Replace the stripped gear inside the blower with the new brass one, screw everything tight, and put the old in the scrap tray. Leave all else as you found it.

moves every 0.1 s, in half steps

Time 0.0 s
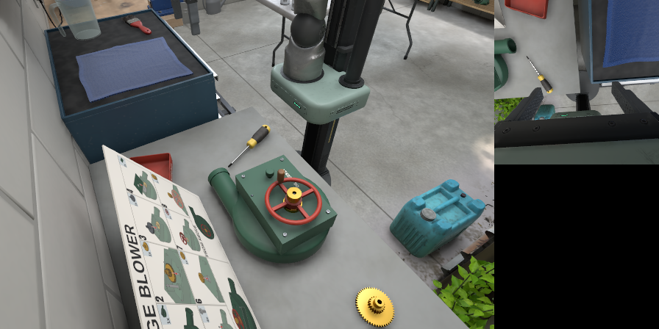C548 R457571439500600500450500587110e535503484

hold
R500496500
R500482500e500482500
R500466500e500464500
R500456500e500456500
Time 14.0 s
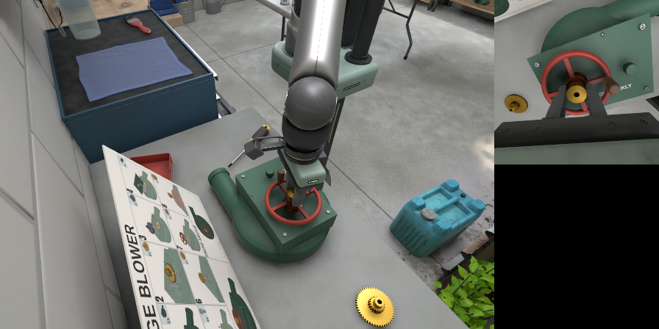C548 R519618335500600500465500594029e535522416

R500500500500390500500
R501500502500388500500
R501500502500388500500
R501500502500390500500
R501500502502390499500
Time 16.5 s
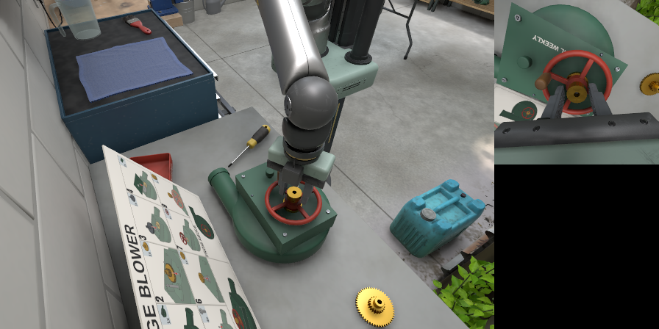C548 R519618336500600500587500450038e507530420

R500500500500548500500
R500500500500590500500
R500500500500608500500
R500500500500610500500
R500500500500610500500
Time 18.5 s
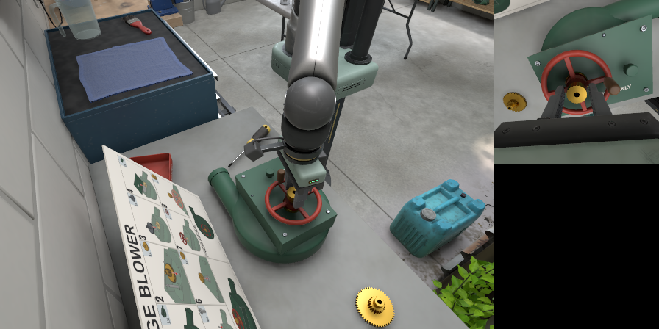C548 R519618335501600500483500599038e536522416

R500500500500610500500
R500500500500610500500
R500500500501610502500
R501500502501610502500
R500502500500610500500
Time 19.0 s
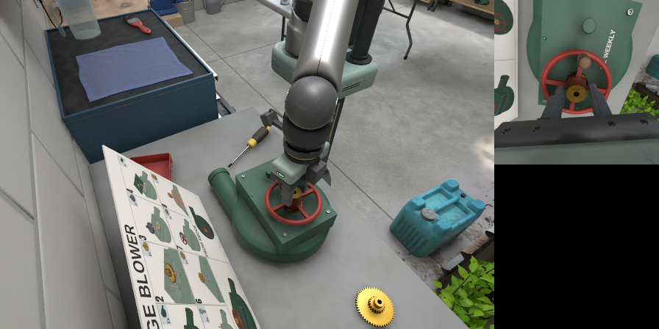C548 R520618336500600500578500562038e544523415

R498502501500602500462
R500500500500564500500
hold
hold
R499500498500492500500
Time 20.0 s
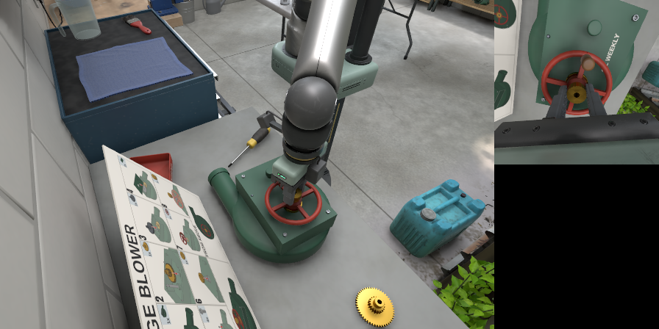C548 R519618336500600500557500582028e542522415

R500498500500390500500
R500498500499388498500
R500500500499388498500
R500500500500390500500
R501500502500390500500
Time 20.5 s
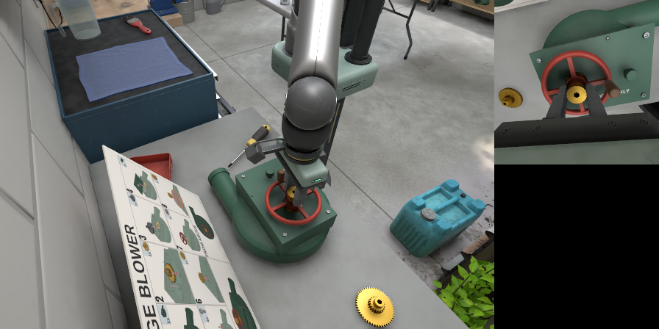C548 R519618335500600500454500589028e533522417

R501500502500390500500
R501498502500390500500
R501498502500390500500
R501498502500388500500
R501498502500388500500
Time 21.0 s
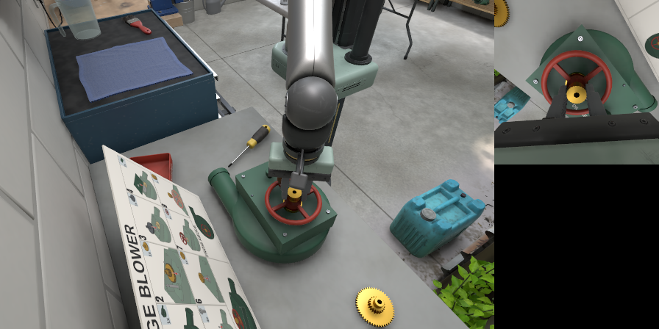C548 R519618335500600500400500503028e525522418

R499498503500390500500
R499498503500390500500
R499498503500390500500
R499498503500390500500
R498498501500388500500
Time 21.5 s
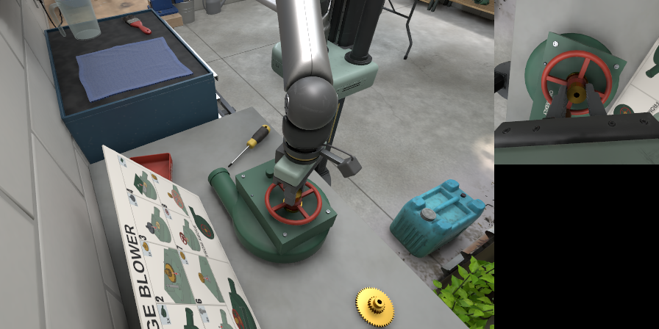C548 R520618335500600500450500413028e517525419

R498498501500388500500
R498498501500390500500
R498498501500390500500
R498498501500390500500
R498498501500390500500
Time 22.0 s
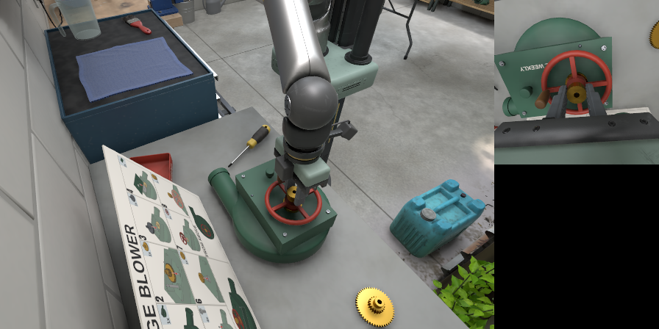C548 R520618336500600500552500415028e510528420

R498498501500398500500
R500498500500436500500
R500498500500478500500
hold
hold
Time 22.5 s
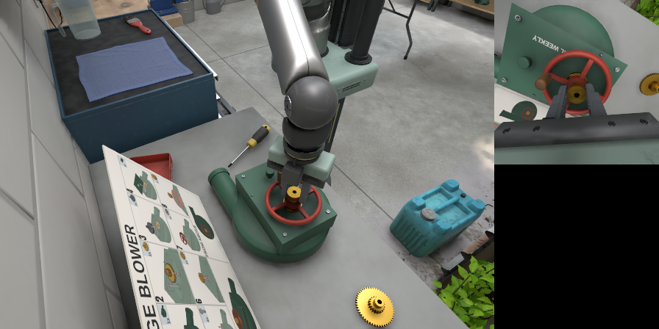C548 R520618336500600500587500450028e507530420

R499498498500500500510
hold
R500500500
hold
R501502502500526500500
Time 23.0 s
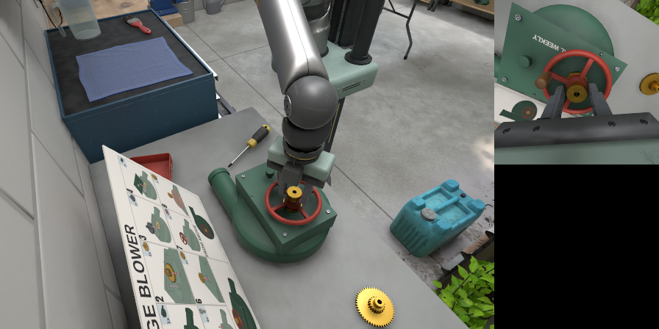C548 R519618335500600500585500448038e507530420

R501500502500572500500
R500500500500602500500
R500500500500610500500
R500500500500610500500
R500498500500610500500
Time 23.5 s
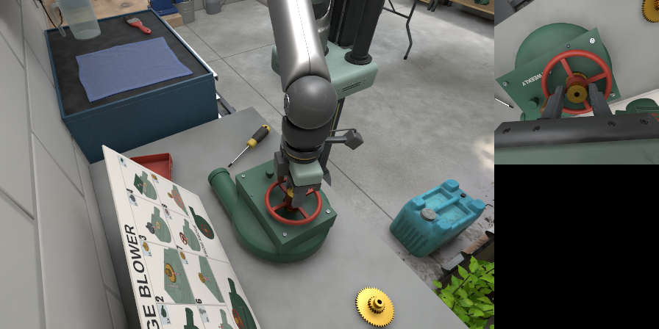C548 R519618336500600500504500400038e513527420

R500500500500610500500
R500500500502610499500
R500500500502612499500
R500500500501612502500
R500500500501610502500
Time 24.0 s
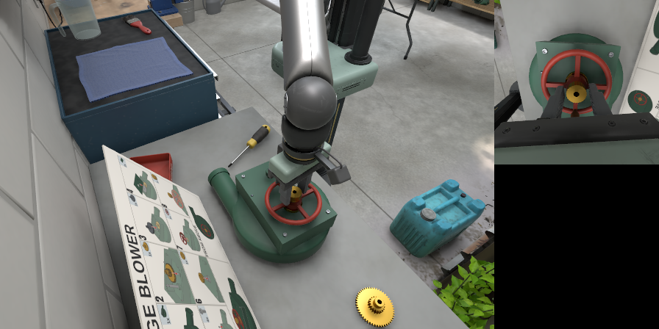C548 R519618336500600500414500449038e521524419

R500500500500610500500
R500500500500610500500
R502500499500610500500
R500500500500610500500
R498500501500610500500
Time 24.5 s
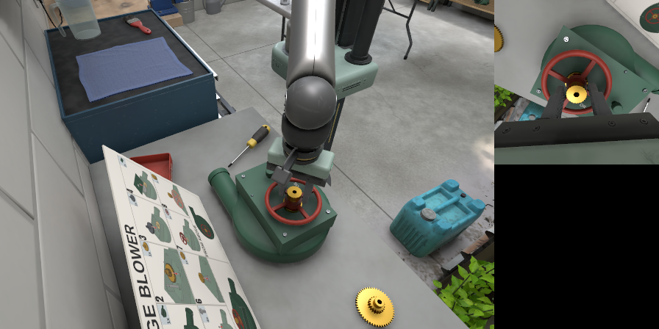C548 R519618336500600500414500551038e529522417

R500500500500612500500
R502500499500612500500
R500500500500610500500
R500500500500610500500
R500500500500610500500
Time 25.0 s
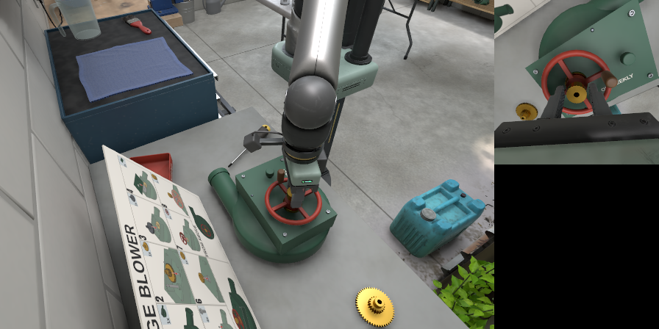C548 R519618335500600500504500600038e537522416

R500500500500610500500
R500500500500610500500
R500500500500610500500
R500500500500610500500
R500500500500612500500
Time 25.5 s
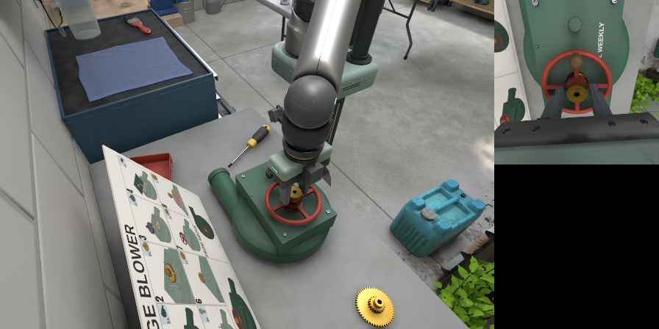C548 R519618335500600500590500544038e545523415

R500500500501586502462
R500500500500540500500
hold
hold
R500500500500472500500
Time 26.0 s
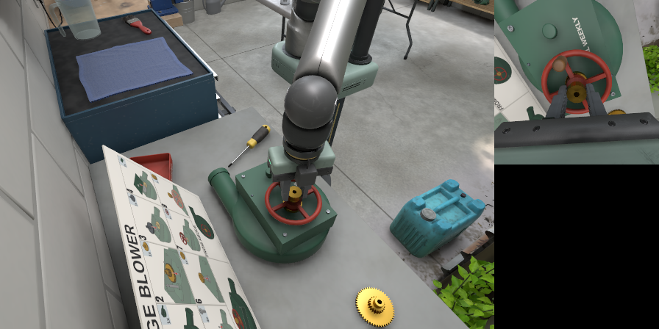C548 R520618335500600500598500520029e548524414

R500500500500428500500
R500500500500398500500
R500500500500390500500
R500500500500390500500
R500500500500390500500
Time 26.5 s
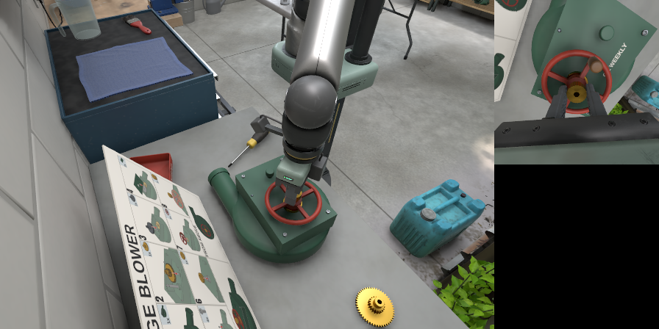C548 R520618335500600500538500592029e541522415

R500500500500388500500
R500500500500388500500
R500500500500390500500
R500500500500390500500
R500500500500390500500
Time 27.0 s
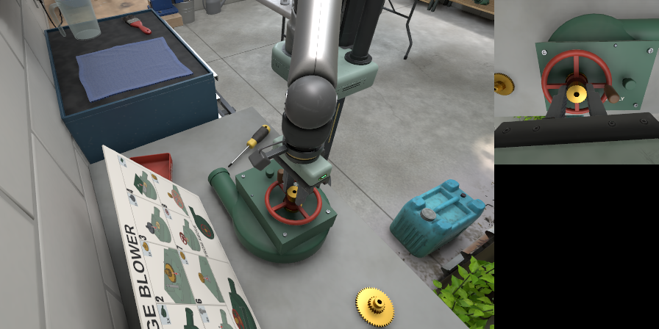C548 R520618335500600500437500578029e533522417

R500500500500390500500
R500500500500388500500
R500500500500388500500
R500500500500390500500
R500500500500390500500
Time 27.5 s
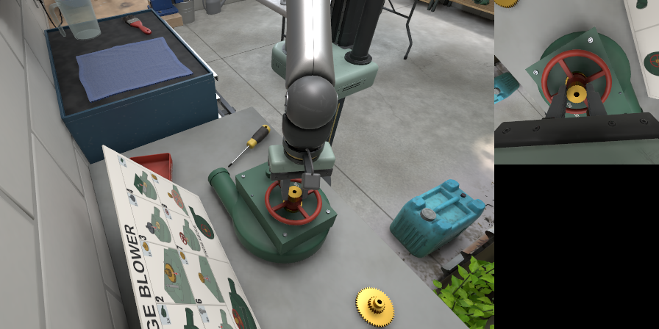C548 R519617335500600500402500481029e525523418

R500500500500390500500
R500500500500390500500
R500500500500388500500
R500500500500388500500
R500500500500390500500
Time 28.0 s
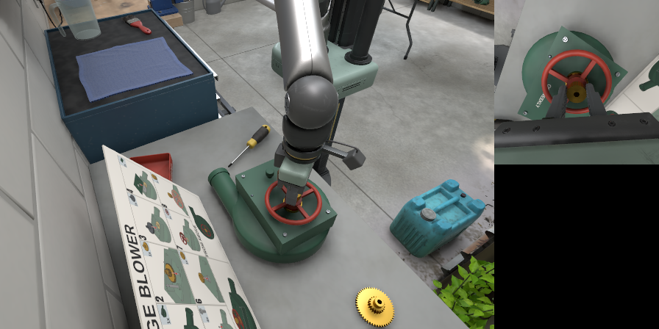C548 R519617335500600500470500405029e517525419

R500500500500390500500
R500500500500390500500
R500500500500390500500
R500500500500388500500
R500500500500388500500
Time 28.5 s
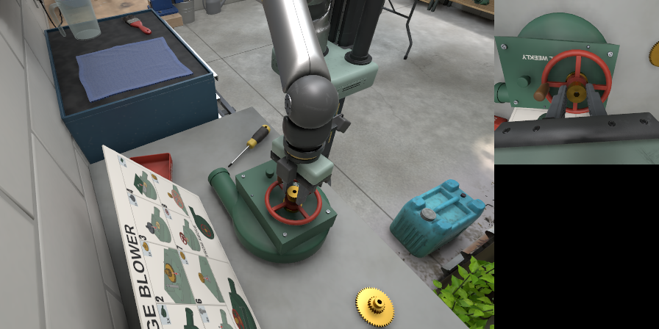C548 R519617335499600500569500428029e510528420

R500500500500416500500
R500500500500462500500
R500500500500490500500
hold
hold
R500500500500500500510
R500500500500500500509
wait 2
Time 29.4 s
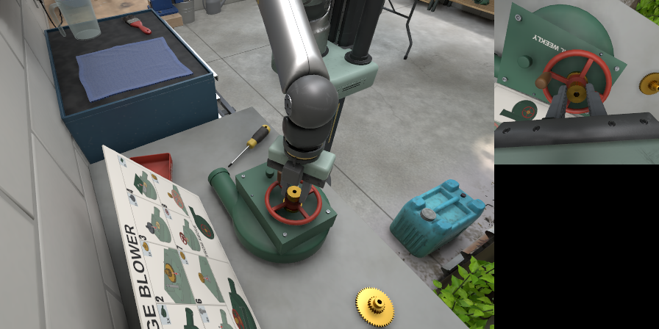C548 R519617335500600500587500450029e508530421

hold
hold
R500500500500526500500
R500500500500572500500
R500500500500602500500
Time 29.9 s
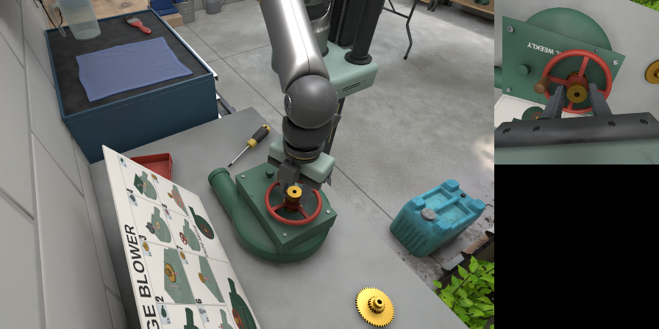C548 R519617335500600500571500429038e509529420

R500500500500610500500e519490496
R500500500500610500500
R500500500500610500500
R501500502500610500500
R500500500500610500500
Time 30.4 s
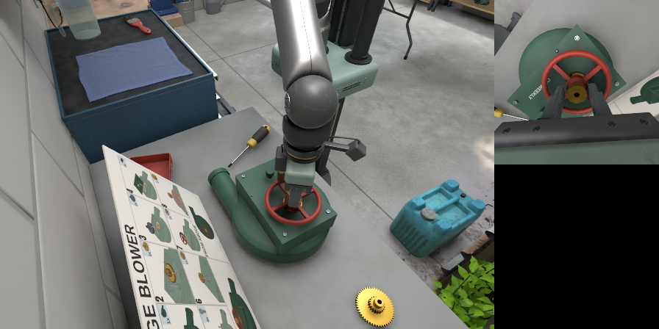C548 R520617336500600500473500404038e516525420

R500500500502612499500
R500500500502612499500
R500500500500610500500
R500500500500610500500
R500500500500610500500
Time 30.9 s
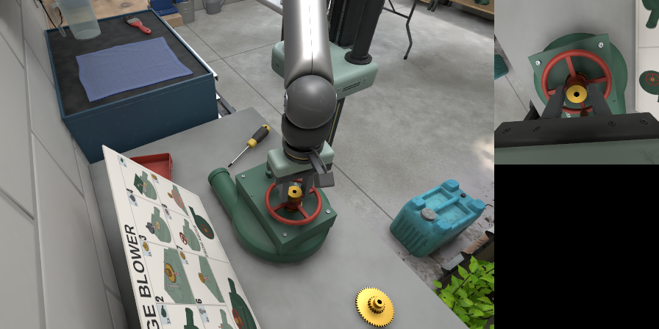C548 R520617336501600500402501479038e523523418

R500500500500610500500
R500500500500610500500
R500500500500610500500
R500500500500610500500
R500500500500612500500
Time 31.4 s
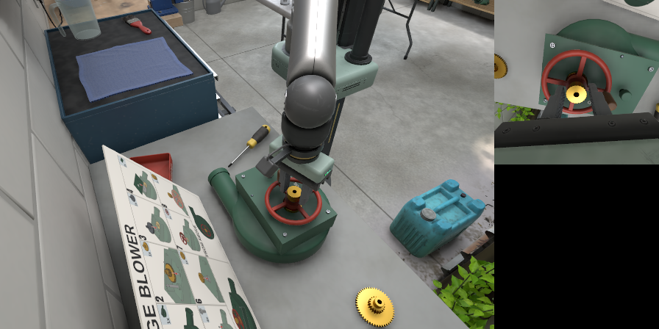C548 R519617336500600499434501575038e532521417

R500500500500612500500
R500500500500610500500
R500500500500610500500
R500500500502610499500
R500500500500610500500
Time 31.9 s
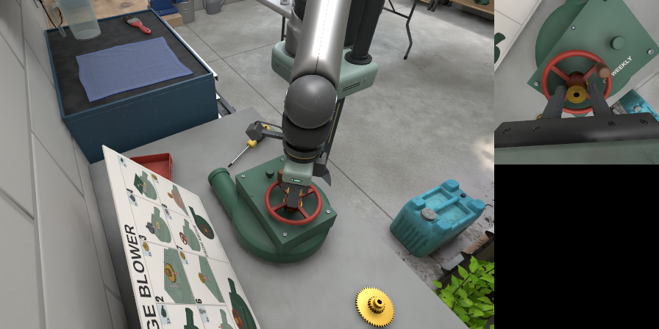C548 R519617336500600500535500594038e540522416

R500500500500610500500
R500500500500610500500
R500500500500612500500
R500500500500586500462
R500500500500538500500
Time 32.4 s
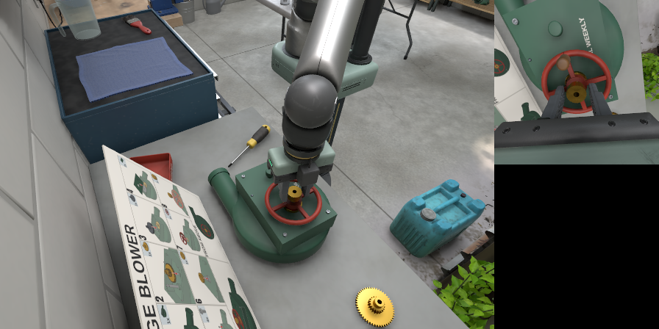C548 R520617336500600500598500521036e547523414

R500500500500508500500
hold
R500500500500472500500
R500500500500426500500
R500500500500396500500
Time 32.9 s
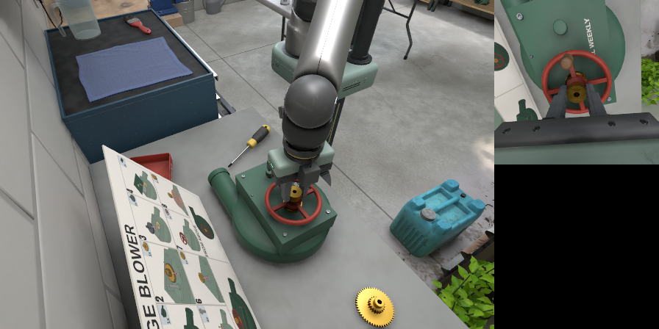C548 R519617336500600500590500543028e546523415

R500500500500386500500
R500500500500384500500
R500500500500386500500
R500500500500386500500
R500500500500386500500
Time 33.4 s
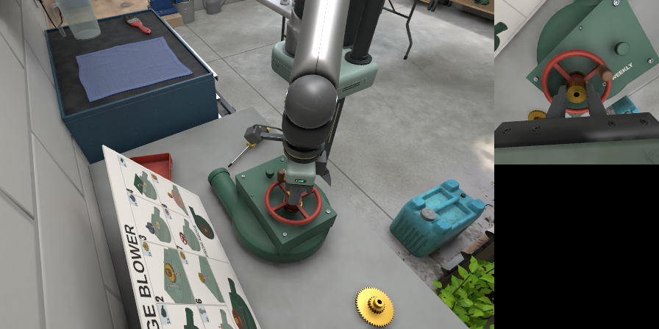C548 R519617335500600500502500600028e537522416

R500500500500386500500
R500500500500384500500
R500500500499384498500
R500500500499386498500
R501500502500386500500
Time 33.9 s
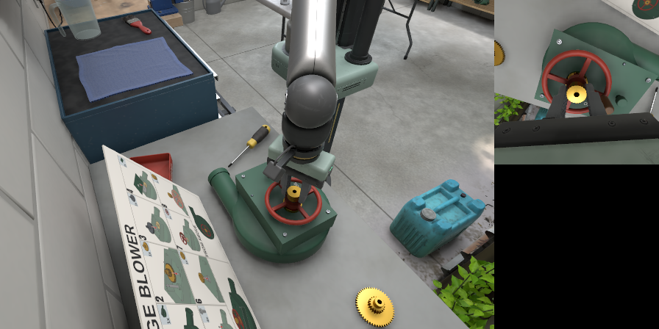C548 R519617335500600500411500546028e529522418

R501500502500386500500
R500500500500386500500
R500500500500384500500
R500500500500384500500
R500500500500386500500
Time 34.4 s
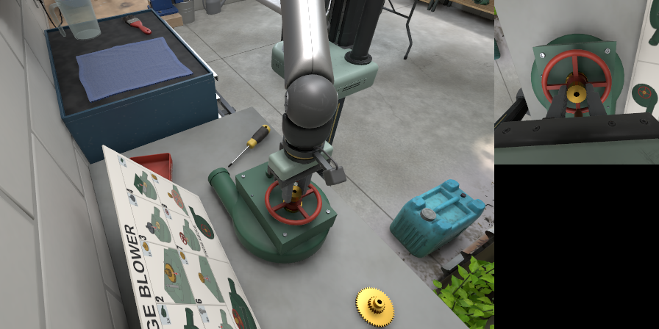C548 R520617336500600500420500440028e520523419

R500500500500386500500
R500498500500386500500
R500496500500412500500
R500494500500458500500
hold
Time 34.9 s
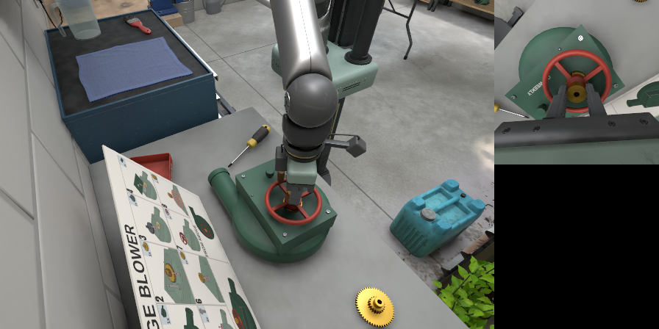C548 R520617336500600500492500400028e515526420

hold
hold
R500478500
R507460503
R531458517
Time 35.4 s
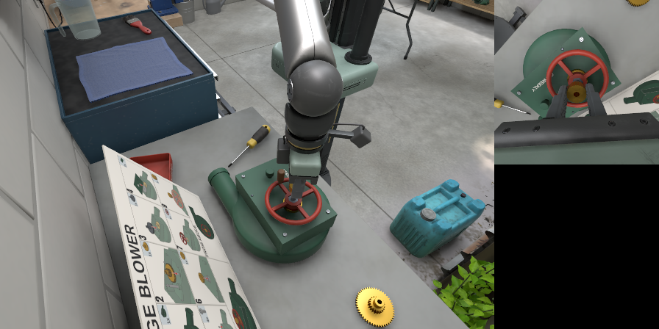C548 R521611336500600500491500400028e515523421

R560470530
R579502539
R586536542502502499500
R583558541
R576566538
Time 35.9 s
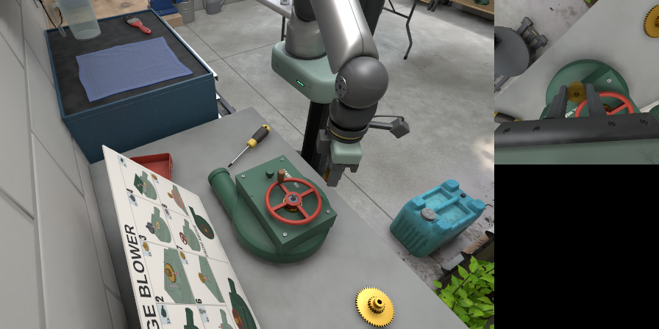C548 R543618347500600501491501400028e522516424

R566576533
R556588527
R543596521500500500500
R530598515
R517586509
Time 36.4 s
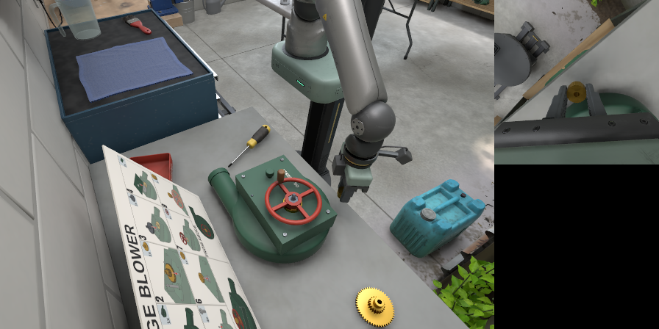C548 R555643353500600501491501400028e529523416

R507568503
R503544501
R500524500
R498510501
hold
